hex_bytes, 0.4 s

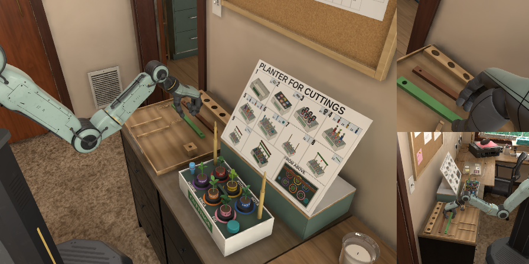R -63 788 1185, 0 100 0, 88 0 48, 27, tips 19 33 149, 31 79 150, 8 79 150, -13 48 80. Base. Camera 1604, -1 60 80, 100 2 0

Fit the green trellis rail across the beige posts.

7FC80994E800800800D127FE8337FF8007CD8008007D2800800800800800800800
